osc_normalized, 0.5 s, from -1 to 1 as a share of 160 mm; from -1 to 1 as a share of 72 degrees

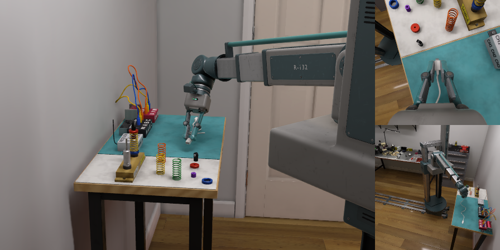R 620 70 51, -30 50 -82, 86 52 0, 13. Base. Camera -562 971 550, 76 -57 -30, -60 -80 1

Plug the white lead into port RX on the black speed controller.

[0.434, 0.158, 0.443, -0.318, -0.228, 0.074, 1.00, 0.000, 0.000, 0.000]
